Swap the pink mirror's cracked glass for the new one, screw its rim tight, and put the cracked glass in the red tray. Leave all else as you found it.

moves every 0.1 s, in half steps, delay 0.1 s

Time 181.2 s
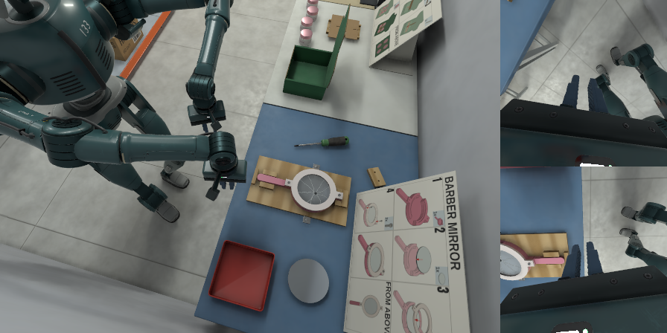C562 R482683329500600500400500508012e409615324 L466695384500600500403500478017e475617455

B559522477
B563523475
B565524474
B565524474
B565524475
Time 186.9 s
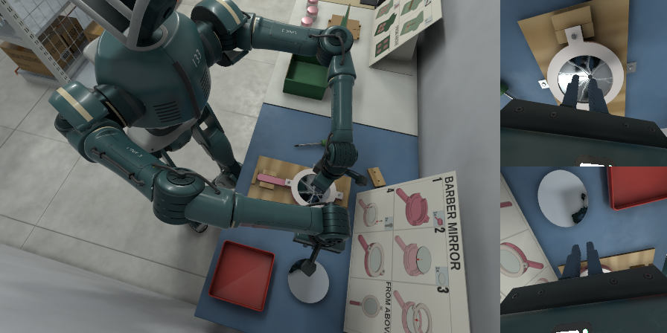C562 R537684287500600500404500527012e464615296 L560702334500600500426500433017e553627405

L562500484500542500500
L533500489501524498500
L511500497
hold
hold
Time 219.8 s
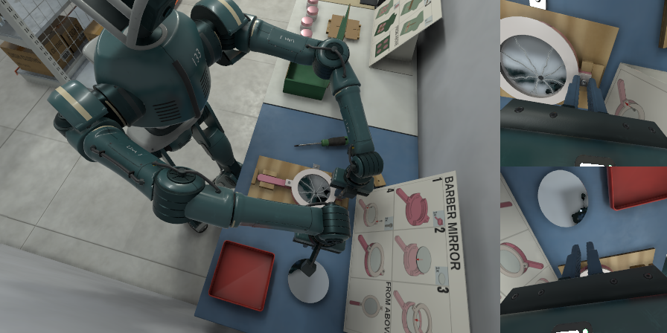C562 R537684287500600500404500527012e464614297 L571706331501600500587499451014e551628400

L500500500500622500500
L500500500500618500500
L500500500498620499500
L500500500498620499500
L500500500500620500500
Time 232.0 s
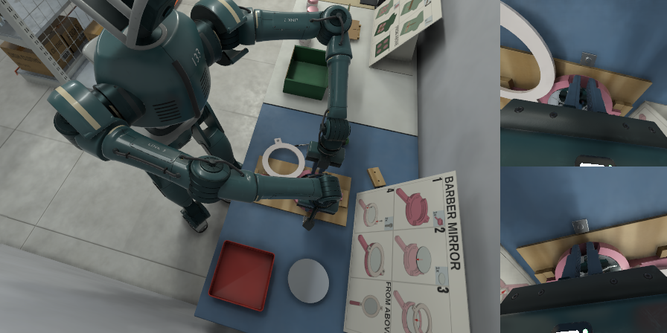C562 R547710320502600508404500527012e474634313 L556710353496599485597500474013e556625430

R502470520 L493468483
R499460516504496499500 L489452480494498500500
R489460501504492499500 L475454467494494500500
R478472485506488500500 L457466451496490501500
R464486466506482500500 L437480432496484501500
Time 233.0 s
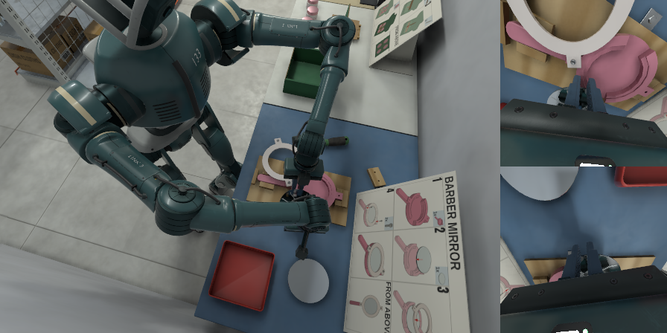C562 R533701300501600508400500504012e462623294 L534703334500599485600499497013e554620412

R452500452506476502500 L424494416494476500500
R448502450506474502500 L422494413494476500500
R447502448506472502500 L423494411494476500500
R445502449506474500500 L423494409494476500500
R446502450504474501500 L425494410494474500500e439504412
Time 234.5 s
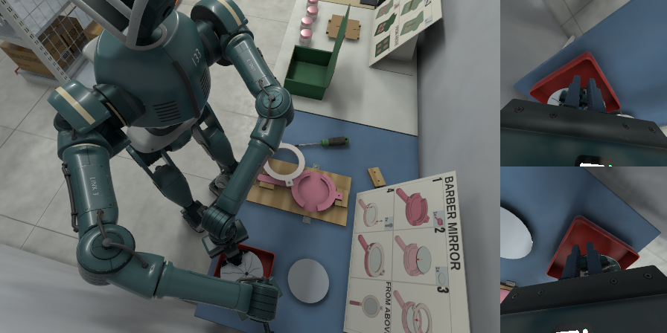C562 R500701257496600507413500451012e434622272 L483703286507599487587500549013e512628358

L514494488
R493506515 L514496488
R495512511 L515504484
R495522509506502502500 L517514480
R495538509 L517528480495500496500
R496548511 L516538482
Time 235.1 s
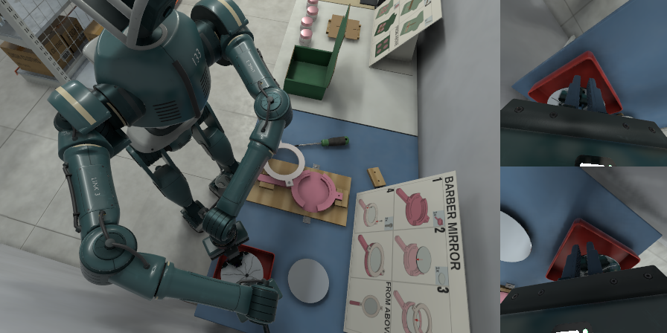C562 R500705256497600507412501452012e434624272 L483706285507599487587500548013e510631357

R496550513 L515538484
R495540515 L515532486
R493530517 L514520488
R493520517 L514510488
hold
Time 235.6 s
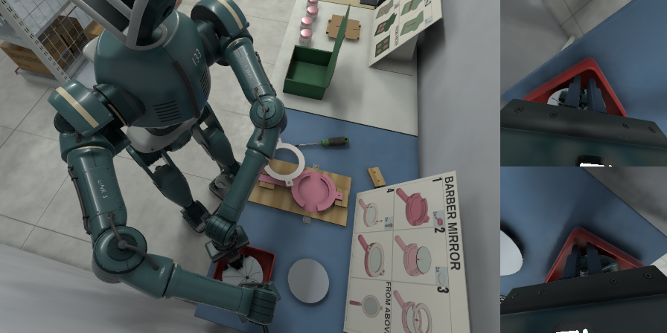C562 R500712255497600507412501452012e436629273 L483714284507599487588500548013e508636357

R495508517
hold
hold
R495506515 L514500490
R496504513 L513500492
R498504512 L510500495
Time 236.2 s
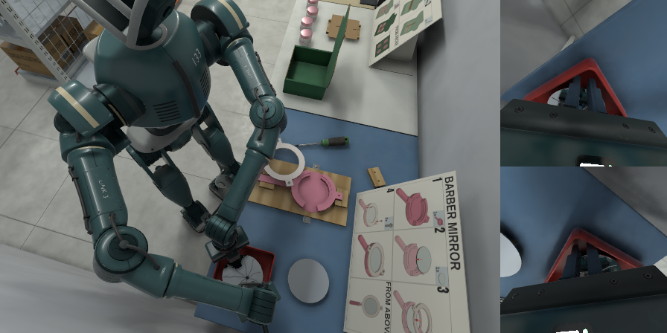C562 R500713255497600507412500452012e437629273 L483714284507599487588500548013e509636357

R500504508 L509500499
R501504504 L506500500
R503502499 L503498503
R503500497 L501496504
R502494494 L500492506
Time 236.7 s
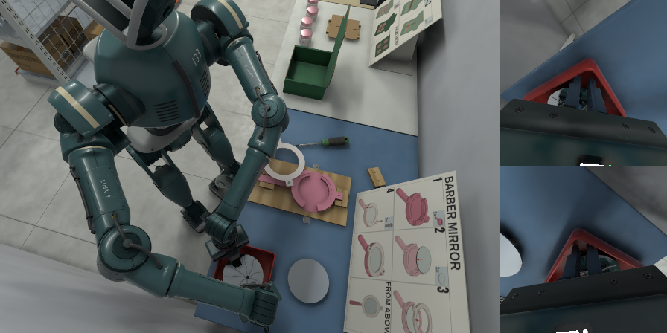C562 R501713255495600509412500452012e438630274 L483714285508599485587500549013e510635357

R502478494 L499478504
R503460497 L499462504
R507448498 L503450503
R514448496 L512448502
R535458494 L534458500
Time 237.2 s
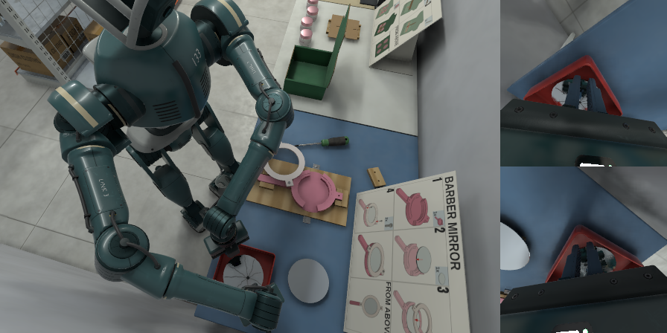C562 R501706254495599509412500452012e438627273 L484706286509598484587500549013e512630358

R559470493 L552468500
R564482495 L558482501
R552490495 L548490500
R528496496 L527496500
hold
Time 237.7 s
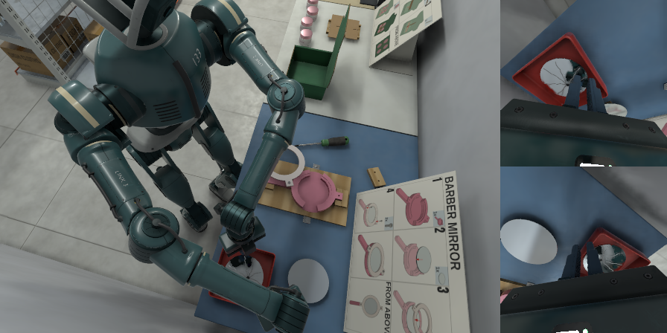C562 R514699253495599510412500452012e454630285 L496699286508598485587500549013e519626362

hold
hold
R500500500 B500499501
B505495511
B513489528
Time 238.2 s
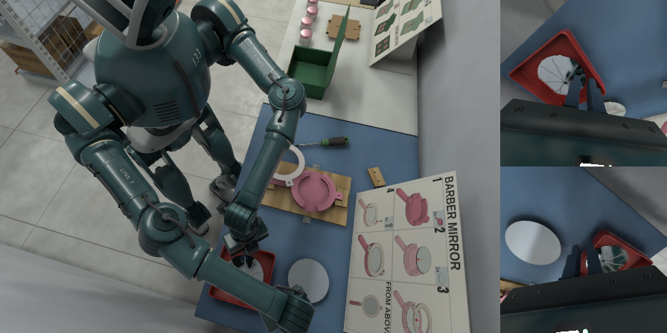C562 R515699253495599509413500451012e455630284 L496699286509598485587500549013e519626362

B523482546
B530477557
B532475561
B529477556
B522482545
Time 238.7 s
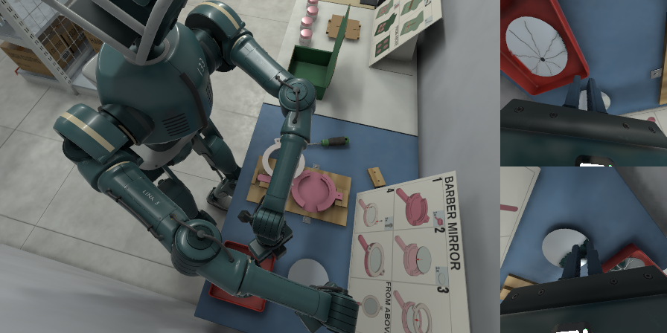C562 R542699253494599508423500437012e479630273 L518699283511598487577500564013e528626362

B512490525
hold
hold
hold
hold
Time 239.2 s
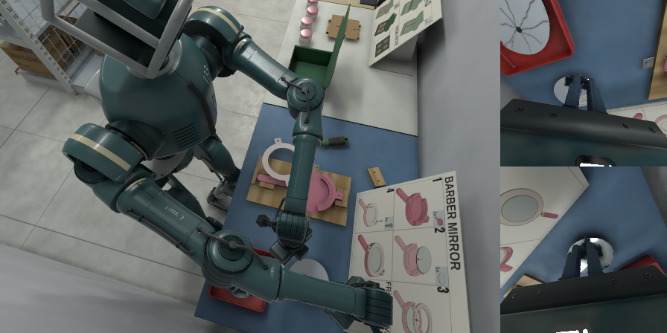C562 R552699255493599508427500432012e485630271 L526699283512598487573500568013e530626362

hold
hold
hold
R497510495500508500500 L504508501500508500500
R493520489500516500500 L510520501500518500500
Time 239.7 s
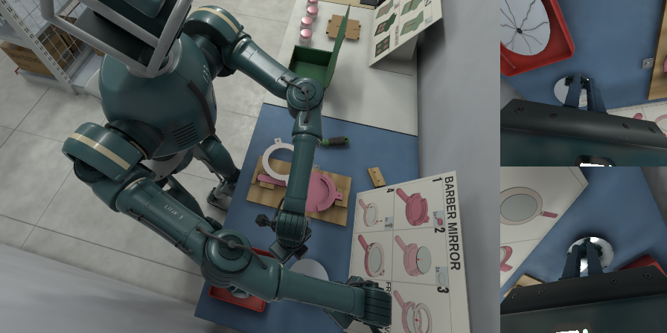C562 R552699255493599508426500433012e485631271 L526699283512598487574500567013e530626362

R489532482499526502500 L518534502500526500500
R488540479500532500500 L524542503500532500500
R487544481500534500500 L524542503500534500500
R486540483500530500500 L521540500500528500500
R490534491500518500500 L513534498500518500500
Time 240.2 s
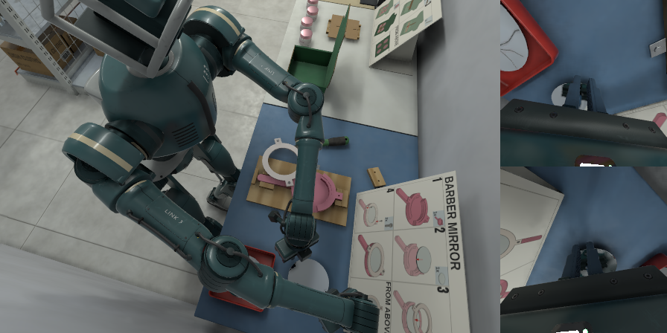C562 R549709250495599510411500455012e483636269 L531709284508599485589500545013e531633364

R494528498500508500500 L508528496500508500500
R496518505 L504518493
R495508509 L505508491
R495502509 L503502490
R495500509 L503500490
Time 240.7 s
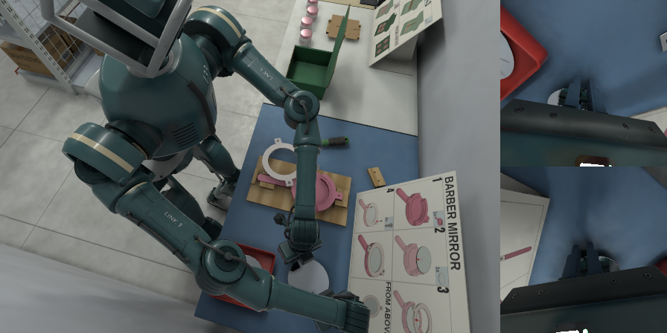C562 R547713251495599510409500458012e482638268 L533714282508599485591500542013e529637363

R495500509 L503500490
R496502513 L505500489
R497502516 L506500487
R497504518 L506498487496500499500
hold
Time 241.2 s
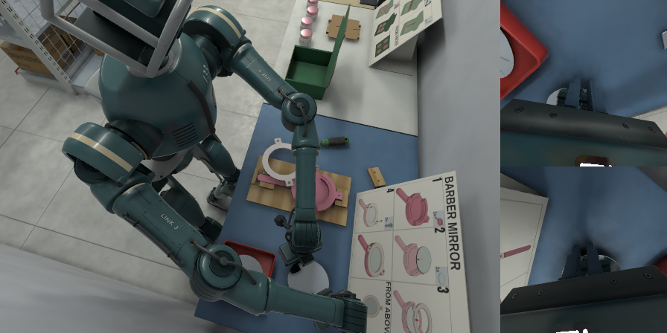C562 R547713251496600508409500459012e480635265 L533714282507599486591500542013e527637361

hold
hold
R497498518 L508494488
R497490518 L508484488
R497474518 L505466489
R497460522 L506450494494500498500
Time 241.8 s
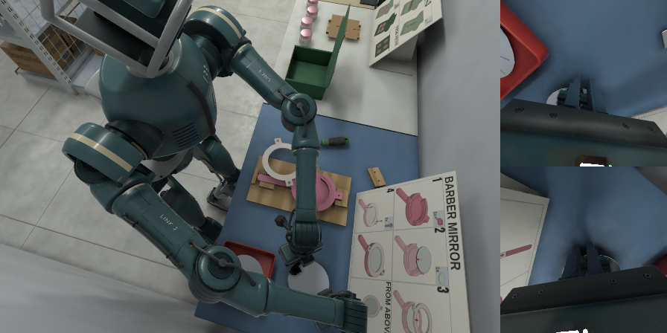C562 R547712250497600508409500459012e479634265 L533713281506599487591500542013e527637361

R498454533504504501500 L510446507494504498500
R498462547504508501500 L516452524494510498500
R497478570505514504500 L523470547494516498500
R498492587505520504500 L529484568496520499500
R498500602506524502500 L531492581496524499500
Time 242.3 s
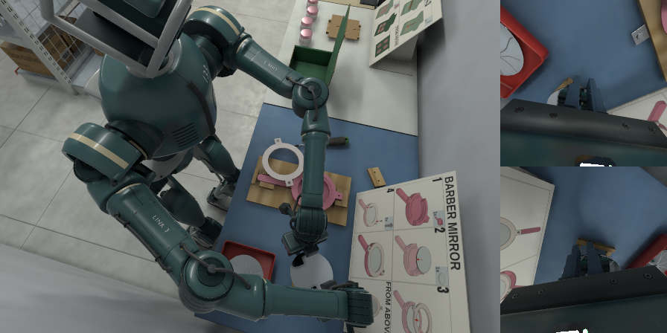C562 R547702258497600507406500467012e477626261 L535703290505599486594500534013e539629373

R498502608506524502500 L532494587494526498500
R497502610506526502500 L532494587494528500500
R499502611506526502500 L532494587496528501500
R499502613506526502500e519478525 L530496587496528499500
R498500615504526501500e524478530 L530496587496528499500
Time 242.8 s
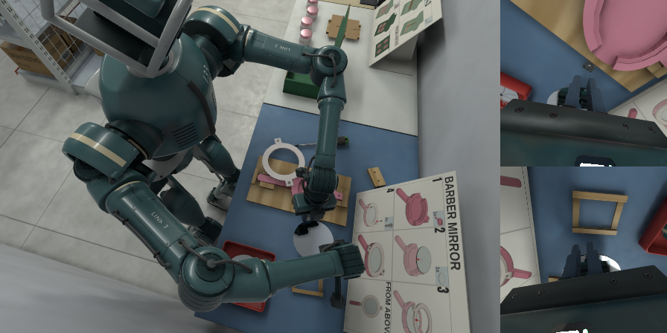C562 R547702279499600508401500487012e478622262 L543703312502599485599500513013e548626393

R500498615504526501500 L530496587496528501500
R500500613506526500500 L529494582496526501500
R499500611506524500500 L526496579496526501500e503492585
R500500609504524499500 L523496574494526500500e498492579
R502502603504522499500 L520498569494524500500
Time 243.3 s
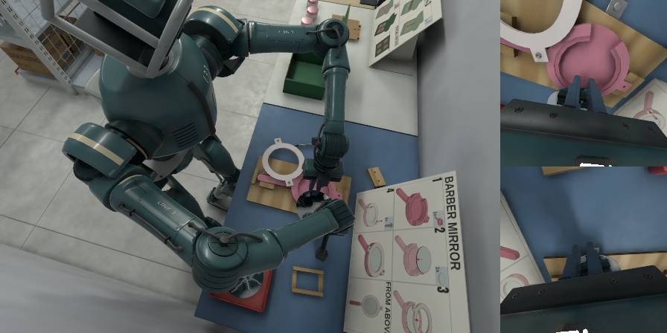C562 R547702304501600509401500511012e484618270 L551703337498599485599500490013e552625417

R501506597504520499500 L519504560496522501500
R501516571506514500500 L512514537496516501500
R503526545506508500500 L504524514496510501500
R502526526 L497524497
R502518520 L495516490
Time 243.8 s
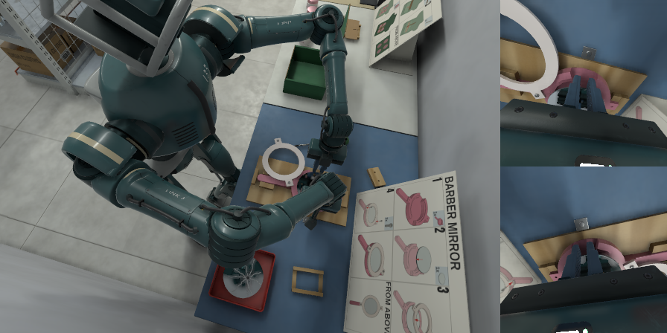C562 R547707320502600508404499527012e490619279 L556707353496599485597500474013e550626431

R503508518 L495506488
hold
hold
hold
L493500487
R503500518 L493502487
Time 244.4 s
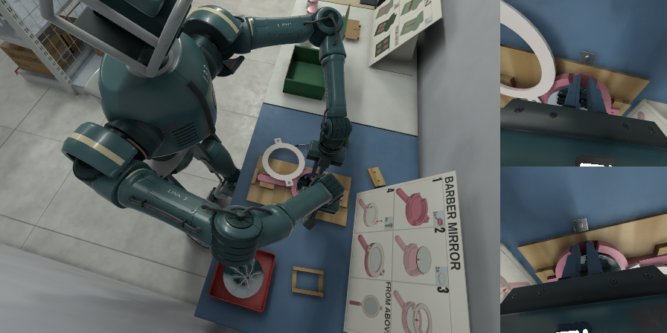C562 R547709320502600508404499527012e490620280 L556709353496599485597500474013e551627431

R501506517 L493506487
R501510517 L493508487
R501508517 L492508487
R503504518 L493504487
hold
hold
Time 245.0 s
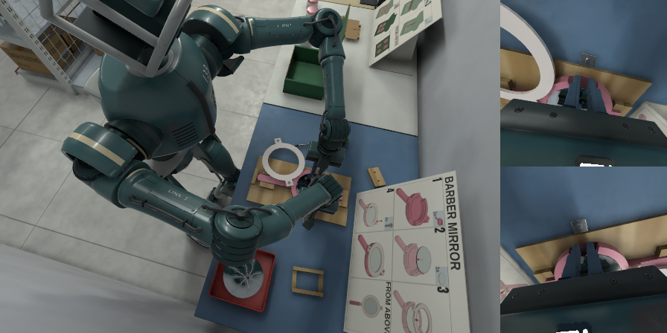C562 R546710321502600508404500527012e490621280 L556711353496599485597500474013e551628431

R502504515
R502504513 L495502490
R501504511 L495502494
R500504506 L497502497
R499504502 L497500501
R498502499 L499500504
R497498497 L498496506
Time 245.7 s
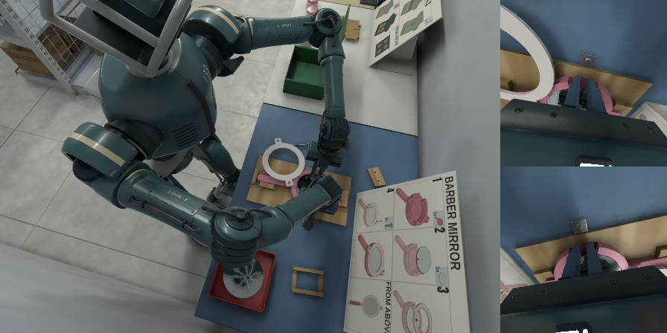C562 R546710321502599510404499527012e489621279 L555711353495599484596500474013e550628432

R498494493 L500492506
R500482494 L502480507
R501472496 L501472504
R501470498 L501472503
R499478497 L499480502
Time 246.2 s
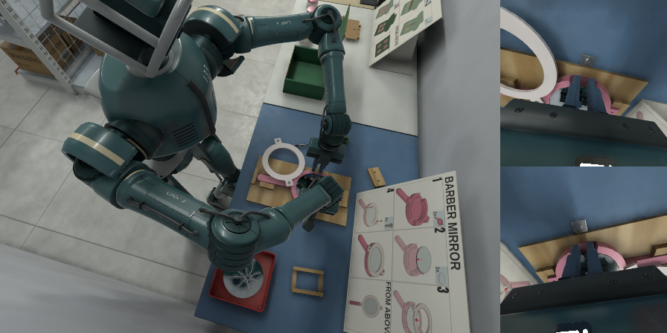C562 R546706319502599510404500526012e488618277 L555707355495598483596500474013e550626434

R498488499 L502488501
R500496500 L500494500
hold
hold
R500490500500498500540 L492496506502496501504
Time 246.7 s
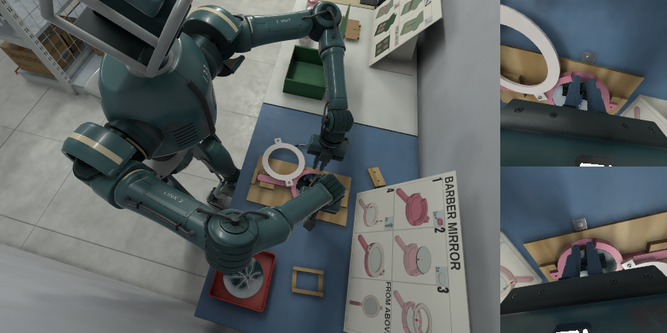C562 R546704319502599510404499526012e488617277 L556704355495598483596500474013e550625435

R499478497498492499500 L480490517503490499500
R495468490499474497500 L457488539506476500500e491480529
R489466482499452497500 L435490560510464501500
R484468470499426497500 L417492573515456500500
R482472463497406497500 L408494580516452501500
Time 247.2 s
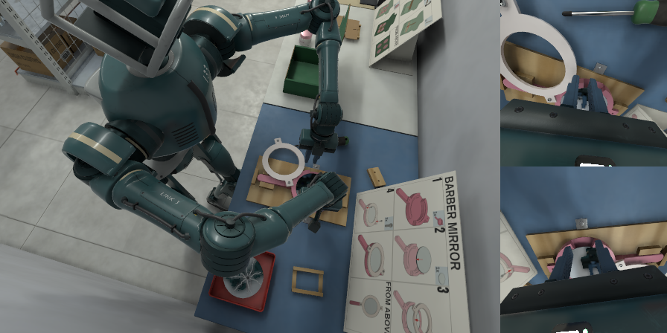C562 R544697317501600510400501502049e485614273 L545702364498599488600501493017e547622443

R479478460497400497500 L408494580515450500500
R481478461497402497500 L416496574515454500500
R480476462497398497500 L434496557512464502500
R479476460495394494500 L455498538508476502500e491500514
R480476458497394495500 L477500520504488501500e496494505
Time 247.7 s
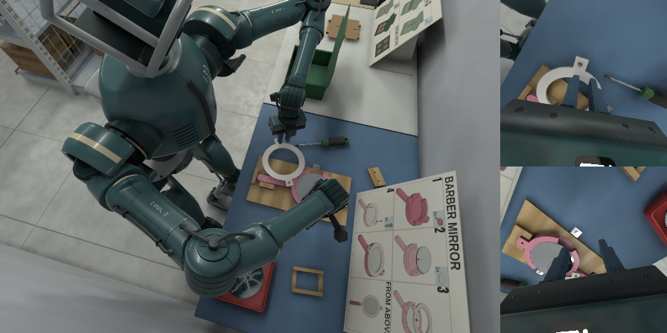C562 R540692308498600506429503429052e480613267 L526701381500600498596500529017e543623452

R480476458497396497500 Le499496502
R483474461497400497500
R483478466497408497500
R486482471497426497500e475488480
R489488480499446497500
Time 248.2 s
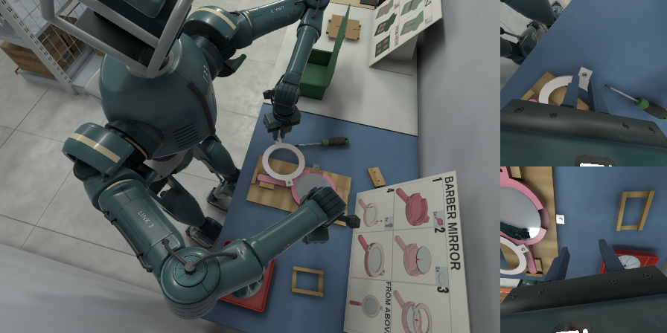C562 R534685297499600501519501402052e472611258 L523701384500600500594500534017e543622452

R497494491498472499500
R499498496500490500500
hold
R500500500
hold
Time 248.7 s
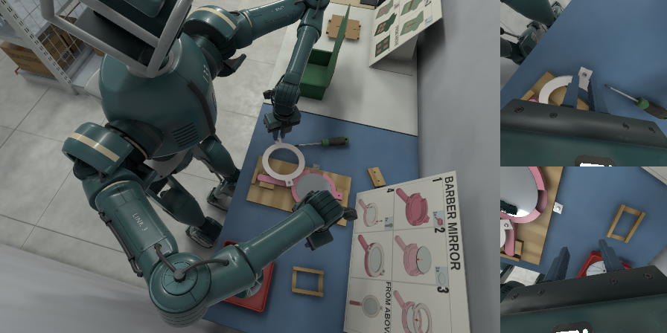C562 R533684294500600500537500407052e471611257 L523701384500600500594500534017e543622452

hold
hold
R499502502
hold
hold
hold
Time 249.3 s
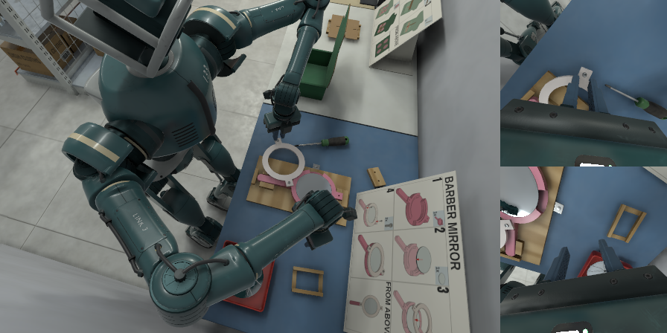C562 R533684295500600500537500407052e471611258 L523701384500600500594500534017e543622452

L500504500
L499508502
L501516503
L501522503
L501524503
L499522502
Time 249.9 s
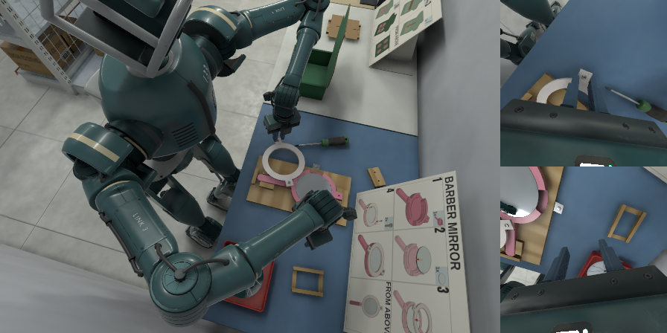C562 R533684295500600500537500407052e471611258 L523704384500600500594500534017e543624452

L500514500
L501508498
hold
hold
hold
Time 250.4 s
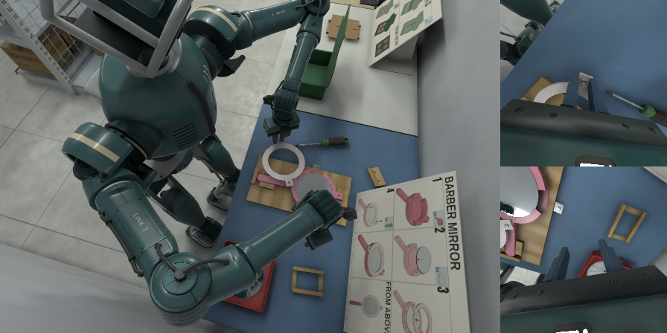C562 R533684295500600500537500407052e471611258 L523707384500600500594500534017e544625451

L500502500
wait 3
L500500500500500500483
hold
hold
L500500500
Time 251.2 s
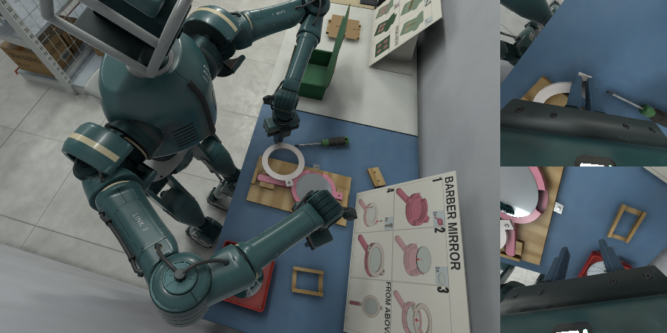C562 R533684295500600500537500407052e471611258 L523707384500600500594500534008e544625451

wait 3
L512500502500494500500
L526498504502488501500
L539498504500486500500
L541498502500484500500
L544498499500484500500
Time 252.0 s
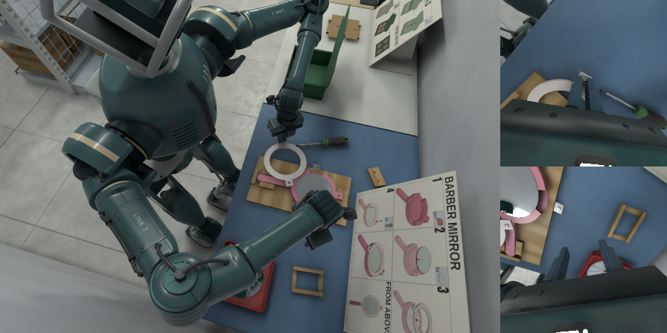C562 R533684295500600500537500407052e471611258 L529707385500600500591500541007e542625454

L545496497500482500500
L548498494500482500500
L550498493500480500500
L552500489501480498500
L551500484501480498500e509494484
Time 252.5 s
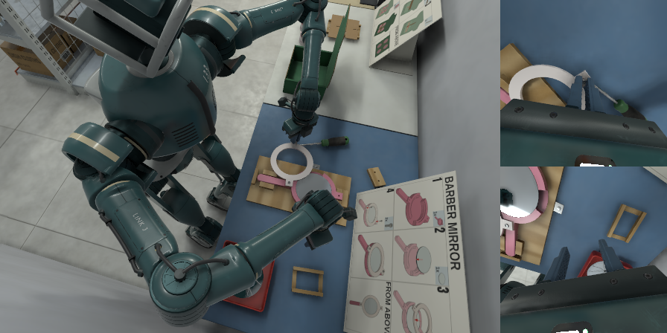C562 R533684295500600500537500407052e471611258 L540706384499600500584501554007e542625454

L551500478500478500500e513494473
L554500475500478500500e514494475
L551500472500478500500e514500467
L549498469499478497500e514496467
L546500466500478500500
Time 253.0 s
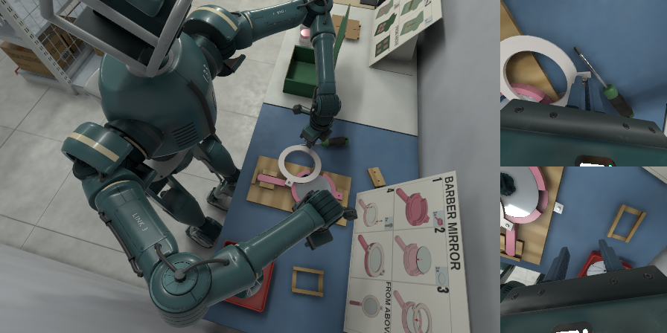C562 R533684295500600500537500407052e471611258 L554707377499600500571500571007e546624446

L546498460500478500500
L540502460500478500500
R500500500 L538500457499478497500
L533500456500478500500
L529500453500478500500
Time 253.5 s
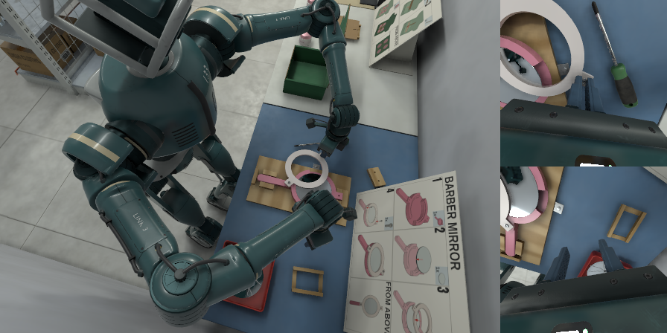C562 R533684295500600500537500407052e471611258 L565706367500600500555500584007e550625434

L527498452500478500500
L522498455501480498500
L518500455501482498500
L514500456500482500500
L513496458498484499500
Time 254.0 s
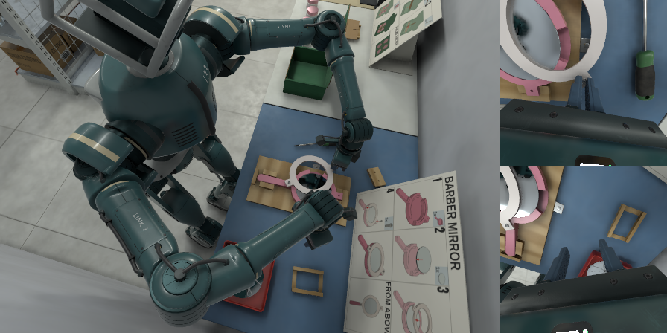C562 R533684295500600500537500407052e471611258 L571706355500600501539500592007e552626422

L511494459498484499500
L507496463500486500500
L504496468500488500500
L502498482501492498500
L500498494
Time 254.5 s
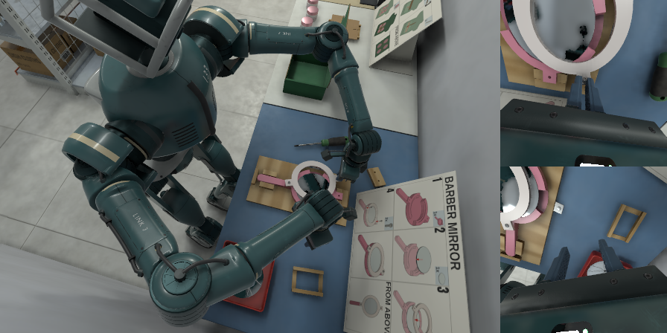C562 R533684295500600500537500407052e471611258 L573705346499600500527500596007e552627414

L500500500500500500500
L500500500
hold
L501500496
L500498479
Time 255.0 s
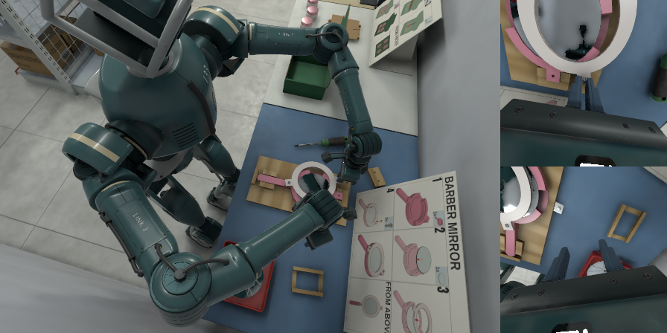C562 R533684295500600500537500407052e471611258 L573705345500600500526500597007e552627413

L500496460
L498496451
L496498453
L493500460
L494502471
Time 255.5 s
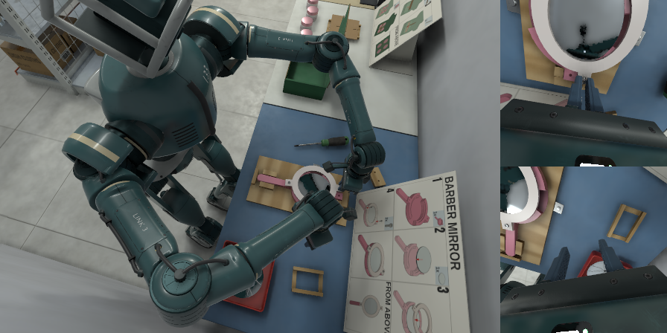C562 R533684295500600500537500407052e471611258 L573704336500600500526500597007e551628405

L497504482
L499506491
L499504496
L499504497
L499504496
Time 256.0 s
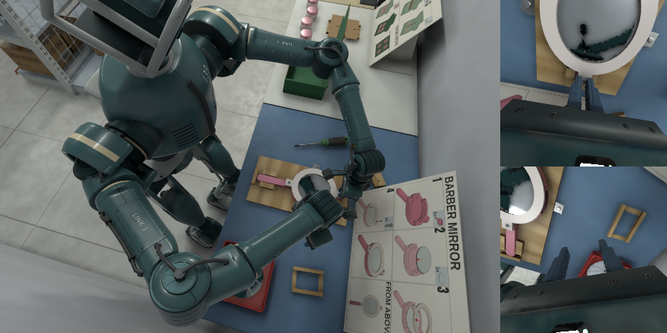C562 R533684295500600500537500407052e471611258 L572705332500600500526500597007e550629400

hold
L499504497
hold
hold
L501502503
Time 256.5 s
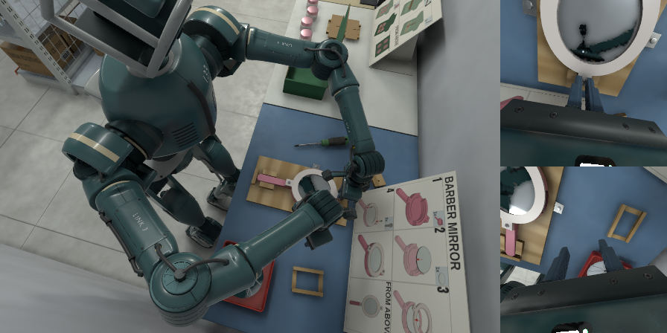C562 R533684295500600500537500407052e471611258 L572705331500600500526500597007e550629400

hold
hold
L500502500
hold
hold
hold
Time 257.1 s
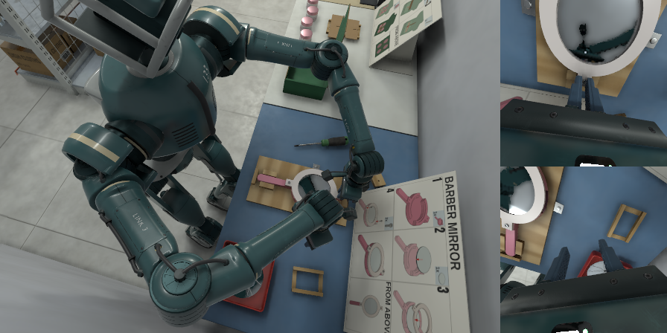C562 R533684295500600500537500407052e471611258 L572706331500600500526500597007e550629400

L502500501500538500500
L500500500500578500500
L500500500498602499500e501496498
L500500500498608499500
L502500501500612500500
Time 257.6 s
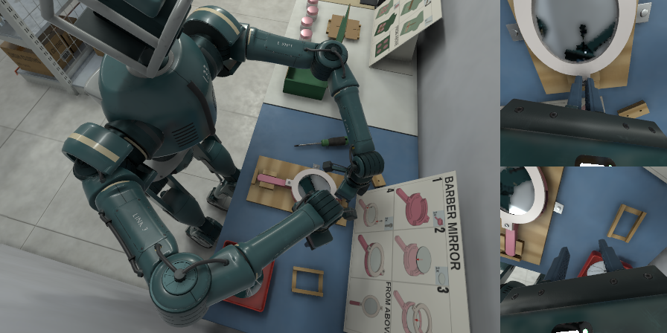C562 R533684295500600500537500407052e471610258 L572706331500600500573500569007e550629400

L502500501500612500500
L502500501500612500500
L502500501498614499500
L502500501500612500500
L502500501500614500500
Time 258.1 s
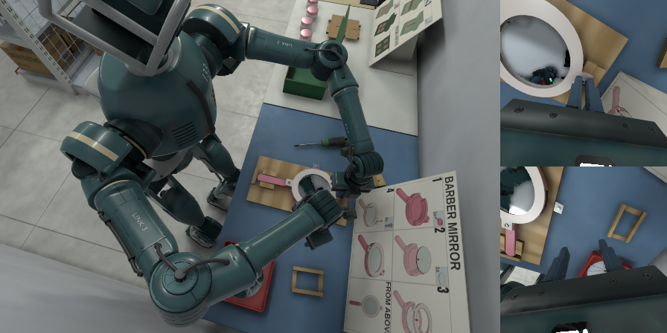C562 R533684295500600500537500407052e471610258 L571706331500600500599500485007e550630400

L502500501500614500500
L504500501498612499500
L504500501498612499500
L504500501498614499500
L504500501500612500500
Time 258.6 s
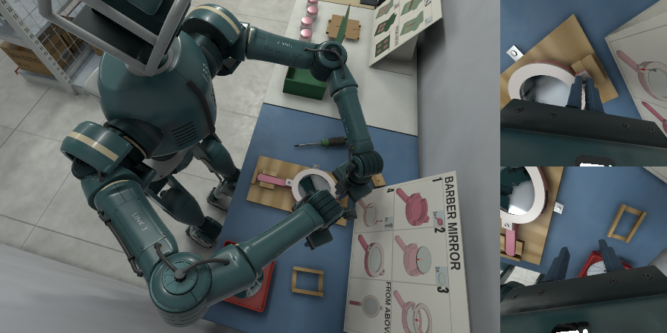C562 R533684295500600500537500407052e471610258 L571706331500600500540500408007e550631401

L504500501500610500500
L504500501498612499500
L504500501498612499500
L504500499499614497500
L504500499499604497500
